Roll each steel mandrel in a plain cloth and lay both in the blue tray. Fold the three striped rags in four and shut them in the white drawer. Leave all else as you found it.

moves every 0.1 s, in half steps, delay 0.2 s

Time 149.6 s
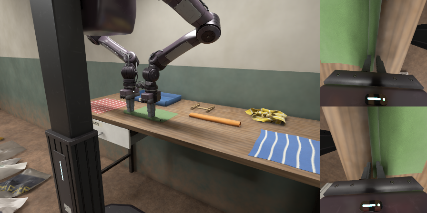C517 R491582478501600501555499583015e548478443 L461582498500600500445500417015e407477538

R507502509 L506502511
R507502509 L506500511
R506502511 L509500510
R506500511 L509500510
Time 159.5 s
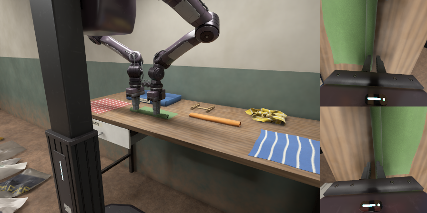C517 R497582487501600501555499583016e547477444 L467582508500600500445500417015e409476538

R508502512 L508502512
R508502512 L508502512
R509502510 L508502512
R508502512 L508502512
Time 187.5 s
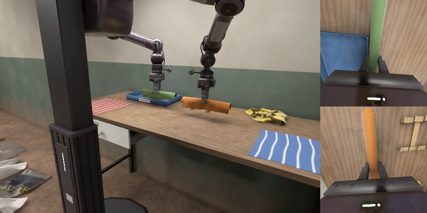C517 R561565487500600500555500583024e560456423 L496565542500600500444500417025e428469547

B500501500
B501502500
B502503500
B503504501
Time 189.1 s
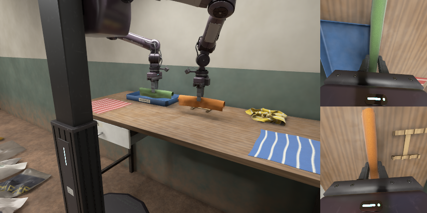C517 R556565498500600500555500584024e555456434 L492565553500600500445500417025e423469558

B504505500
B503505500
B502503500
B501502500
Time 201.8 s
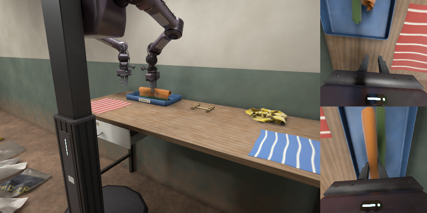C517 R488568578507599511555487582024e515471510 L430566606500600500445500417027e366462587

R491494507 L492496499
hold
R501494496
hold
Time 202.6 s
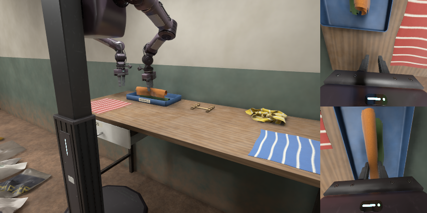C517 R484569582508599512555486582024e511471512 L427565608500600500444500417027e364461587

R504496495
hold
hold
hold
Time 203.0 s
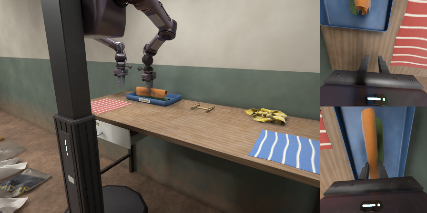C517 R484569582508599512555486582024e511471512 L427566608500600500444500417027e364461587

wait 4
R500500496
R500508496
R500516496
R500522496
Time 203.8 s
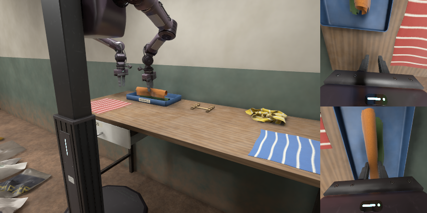C517 R484570582508599512555486582024e510472512 L427566608500600500444500417027e364461587

R500526496 L501498496
R500526494
R497520490497500501500
R494516487494500504500
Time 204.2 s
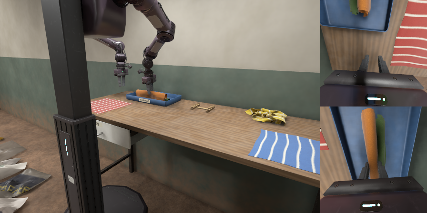C517 R484576581508599511555486582024e508475512 L427566608500600500444500417027e365461587

R491512486491500505500
R491508484489500506500
R490506483491500507500
R492506482493500506500
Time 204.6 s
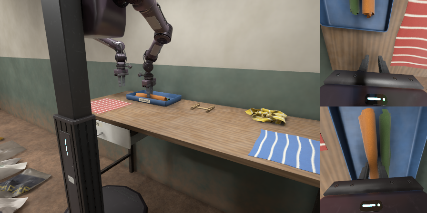C517 R483581579504600506555493583024e503476514 L427566608500600500444500417027e365461587

R493506484494500504500
R495504485
R494502487
R495502490500500500500
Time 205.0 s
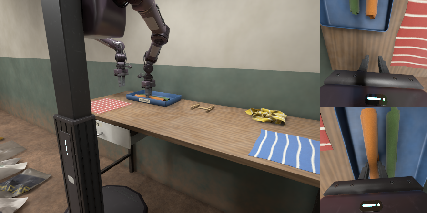C517 R481583577501600501556499583024e501477514 L427566608500600500444500417027e365461587

R497500490
R497498492
hold
R500496494
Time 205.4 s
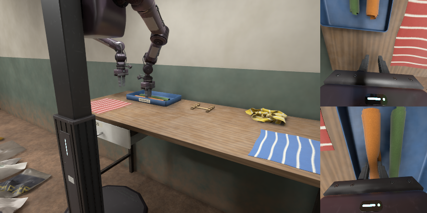C517 R480585575501600500556500583024e500478513 L427566608500600500444500417027e365461587

hold
hold
hold
hold
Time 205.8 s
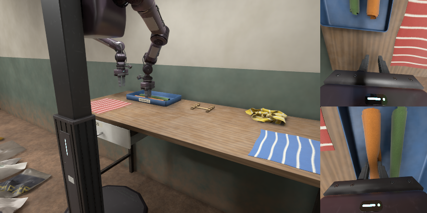C517 R480585575501600500556499583024e501478513 L427566608500600500444500417027e365461587

R501500496500500500510
R501500496500500500504
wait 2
R500498496
hold
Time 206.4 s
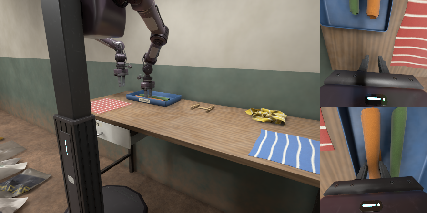C517 R480585575501600500556499583030e500478513 L427566608500600500444500417027e365461587

R500498496500500500505
hold
hold
hold
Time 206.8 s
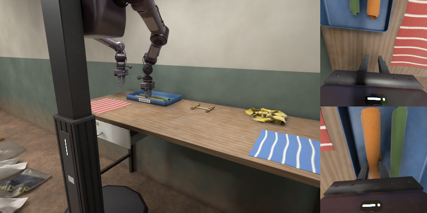C517 R480585575501600500556500583028e500478514 L427566608500600500444500417027e365461587

hold
hold
R500496496500500500504
hold
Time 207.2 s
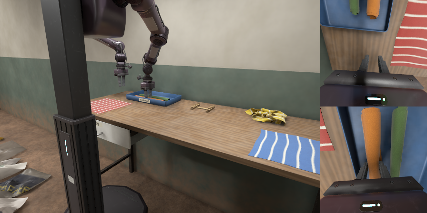C517 R480585575501600500556500583033e500479514 L427566608500600500444500417027e365461587

R501498496502500501503
R501498496
R502498494500500500500
R501496496
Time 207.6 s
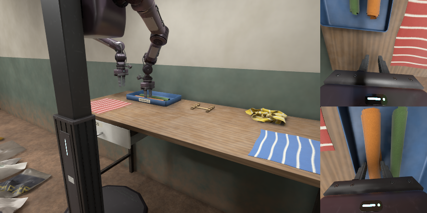C517 R480585575500600500556500583040e500479513 L427566608500600500444500417027e365461587

R500492496
R500484496
R501478496e506486507
R501474496
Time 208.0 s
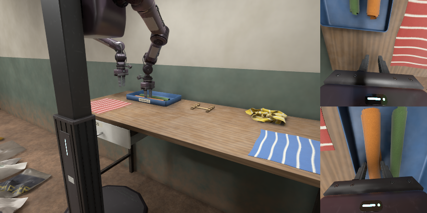C517 R480584575500600500555500583040e502478513 L427566608500600500444500417027e365461587

R501470496
R500470496
R501470496500500500496
R506472490
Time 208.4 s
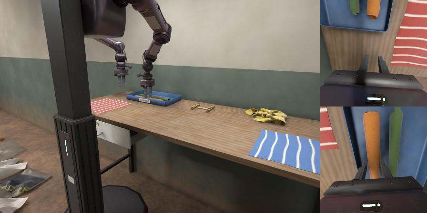C517 R480578575501600500556499583040e505475513 L427566608500600500444500417027e365461587

R518472481500500500490
R534470468
R545470457500500500486
R551472451
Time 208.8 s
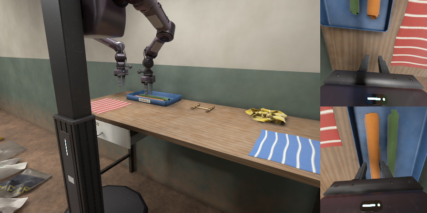C517 R482572573501600500555499583036e513473510 L427566608500600500444500417027e365461587

R549474453
R538478463
R525486473
R512492485
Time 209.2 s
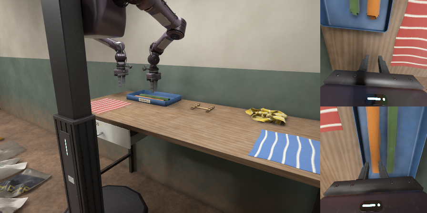C517 R493567563501600501556499583026e525470501 L427566607500600500444500417027e365461587

hold
hold
hold
hold
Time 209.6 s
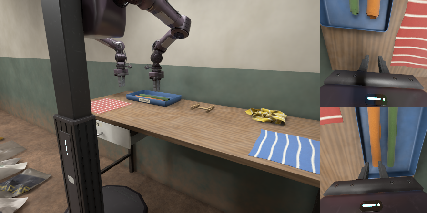C517 R496565561501600500555499583026e527470500 L427566608500600500445500417027e365461587

hold
R501500496
hold
R501500496
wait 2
B498503500
B492510500
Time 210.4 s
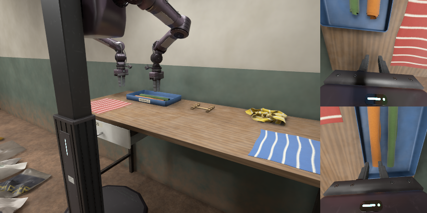C517 R496566561501600500555500583026e527470499 L427566608500600500444500417027e365461587

B484520500
B476530500
R488494497 B469539500
B464545500
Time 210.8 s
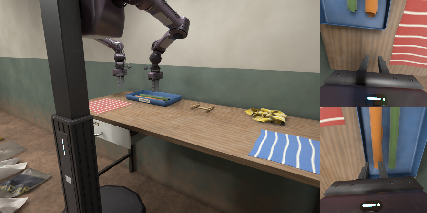C517 R490566561500600500556500583026e517470498 L421566607499600500444500417027e354461586

B462548500
B462547499
B465544499
B469539500
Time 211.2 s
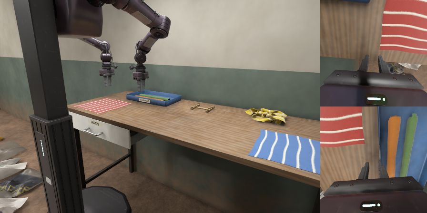C517 R462565558501600500555499583026e491470496 L393566605500600500444500417027e328461584

B474532500
B481523500
B490513500
hold
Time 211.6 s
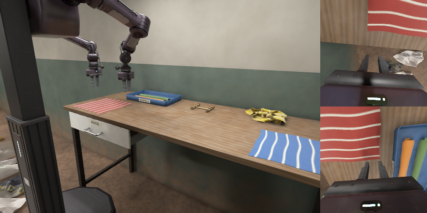C517 R444566557501600500556499583026e475470495 L375566603500600500444500417027e313461582

hold
hold
hold
hold
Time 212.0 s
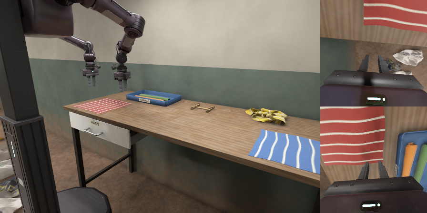C517 R440566557501600500556499583026e471470494 L371566603500600500444500417027e310461582

hold
hold
hold
hold
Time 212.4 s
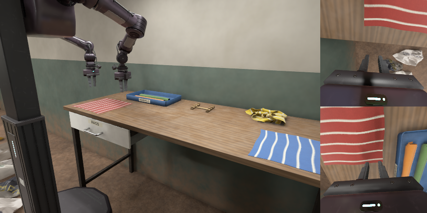C517 R440565556501600500556499583026e471470494 L371566603500600500444500417027e309461582

hold
R503502497 L509500493
R503506499 L520506488
R506514502 L537514482
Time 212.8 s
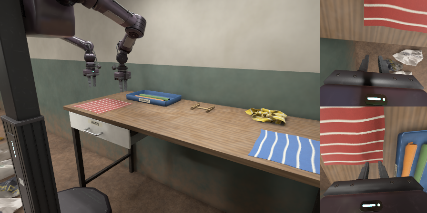C517 R440566557501600500556500583026e471470494 L371566603500600500444500417027e309462582

R512522503 L553522476
R514528503 L563526471
R516530504 L567528471
R515528506 L567528471
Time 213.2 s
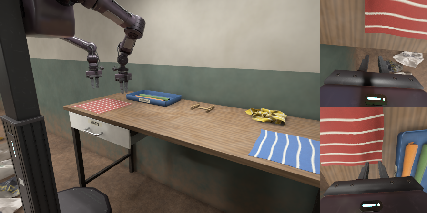C517 R442570558501600500556500583026e469472495 L380570599500600500444500417027e319466582

R513528505 L564528469
R510528502 L553526474
R506528500501500503500 L540526481
R502526501 L524528488
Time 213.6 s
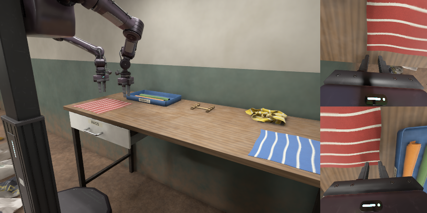C517 R445577559501600500556500583026e466474496 L395577593500600500444500417027e333472580

R503526499500500500500 L511526494
R501526498 L501524498
R498522499 L498522499
R499516497 L499516497
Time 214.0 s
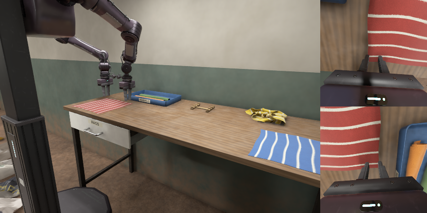C517 R446583560500600500556500583026e463477497 L400583591500600500444500417027e338475577

R499510497 L499510497
hold
hold
hold
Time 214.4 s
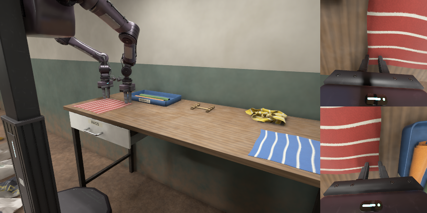C517 R446587560500600500556500583026e461478498 L400587591500600500444500417027e339476576

hold
hold
R499496497
hold
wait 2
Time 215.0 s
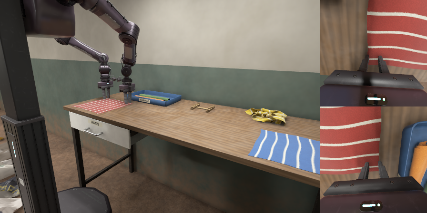C517 R446586560500600500556500583026e461478498 L400587591500600500444500417027e339476576

R497502497 L499500497
R497506497 L497504497
L495504496
R500502496
L497500497500500500497
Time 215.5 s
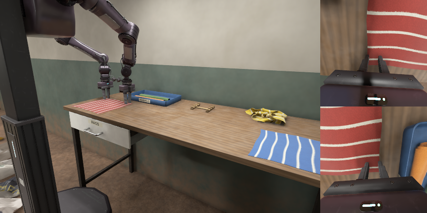C517 R445587560500600500556500583026e461478498 L400587591500600500444500417027e339477576

R500502496500500500497 L499502497500500500509
R500502496500500500509
hold
R500504496
R500504496500500500490
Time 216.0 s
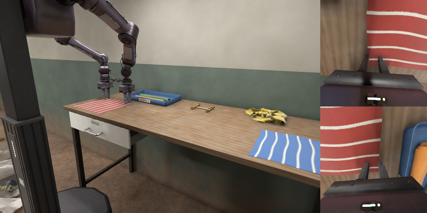C517 R445587560500600500556500583026e461478498 L399587591500600500444500417024e339477576

hold
hold
R499504497500500500504 L499504497
hold
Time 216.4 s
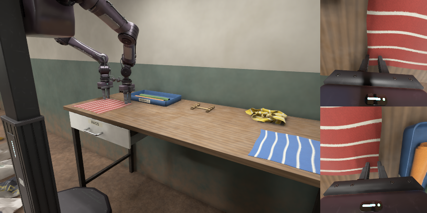C517 R445587560500600500556500583017e461478498 L399587591500600500444500417025e339477576

R500504496
hold
hold
R500504496500500500497 L497502497500500500497
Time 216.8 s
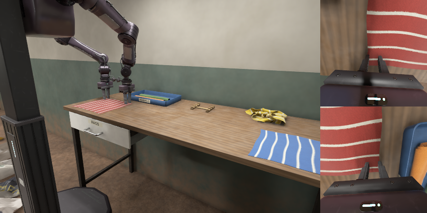C517 R445587560500600501555500583026e461478498 L399587591500600500444500417025e339477576

hold
R500504496500500500497
R500504496500500500497
R500502496
L499504497
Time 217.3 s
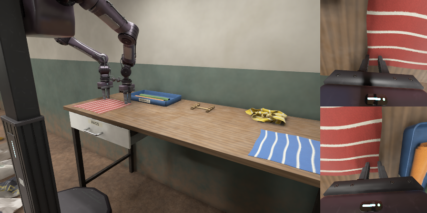C517 R445587560500600501555499583020e461478498 L399587591500600500444500417023e339477576

R500504496500500500497 L497504497500500500496
R498504495
R497504492500500500497 L494502493499500502495
R497504492
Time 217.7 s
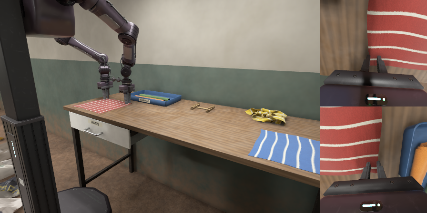C517 R445587560500600501555499583018e461478498 L399587591500600500445500417019e339477576

R497504490499500502496 L494504493500500500496
R495504490 L495504491
R495504490498500499496 L493502491500500500497
L493502491
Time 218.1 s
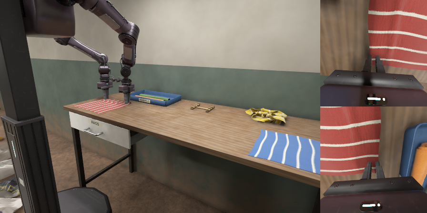C517 R445587559500600501555500583013e462479497 L399587591500600500445500417011e338477576

R497506490500500500497 L494504493499500502497
R496506488 L494504493
L495504491
R497504490 L495504491
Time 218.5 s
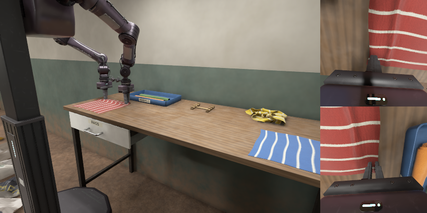C517 R444587559500600501555499583009e462479497 L398587590500600500445500417000e337477576

R496504488 L495504491
L493504491
R497506490 L493504491
hold
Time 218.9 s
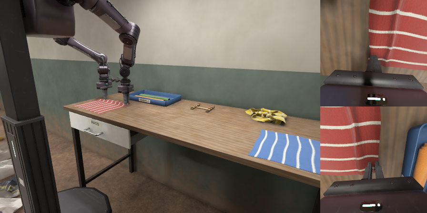C517 R444587558500600501555499583009e463479496 L398587589500600500445500417000e337477576

hold
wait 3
L495500496
L495494496500500500509
L497490497
